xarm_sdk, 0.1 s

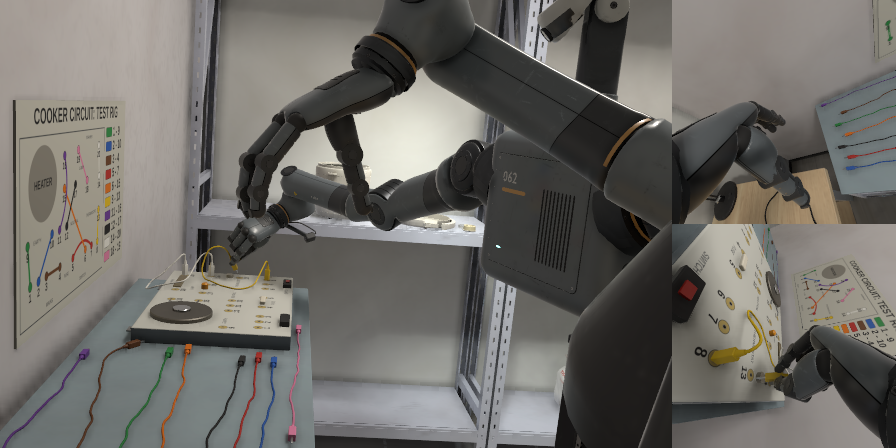R 381 -795 78, 55 -27 -79, 67 71 23, 0, tips 16 36 123, 24 56 125, 6 45 63, -14 43 56. L 547 184 372, 0 0 -100, -100 0 0, 96, tips 17 13 122, 29 -106 123, 6 -107 125, -18 -107 121. Base. Camera 769 811 468, -37 -91 -17, -93 36 8
right.set_servo_cartesian([381.3, -794.8, 77.7, 164.0, 35.0, 127.2])
right.set_gripper_position(0)
right.move_thumb(16.2, 36.3, 122.9)
right.move_index(24.3, 55.8, 125.0)
right.move_middle(5.6, 44.8, 63.3)
right.move_ring(-13.6, 42.9, 56.2)
left.set_servo_cartesian([547.2, 183.6, 372.1, 180.0, 0.0, -90.0])
left.set_gripper_position(850)
left.move_thumb(16.9, 12.7, 121.9)
left.move_index(29.1, -106.0, 123.5)
left.move_middle(5.6, -106.9, 124.6)
left.move_ring(-18.0, -107.0, 121.0)
base.move(0.0, 0.0, 0.0)

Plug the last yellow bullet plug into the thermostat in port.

right.set_servo_cartesian([380.5, -794.6, 77.7, 164.0, 34.9, 127.2])
right.move_thumb(22.4, 57.8, 114.6)
right.move_index(22.3, 32.6, 113.8)
right.move_ring(-13.5, 43.0, 56.1)
left.set_servo_cartesian([547.0, 183.7, 372.2, 180.0, 0.0, -90.0])
